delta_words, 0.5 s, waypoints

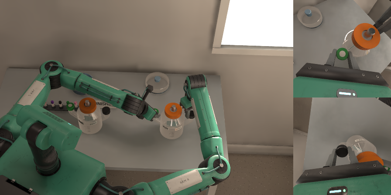R 217 1503 1140, 0 100 0, -86 0 -51, 35. L 50 1509 1150, 46 79 41, 66 0 -75, 35. Base. Camera 1641, 1 77 63, 100 -1 0

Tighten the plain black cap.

R right 1 down 2 cw 3 open 10 L right 0 tipaway 0 close 3 B500500500
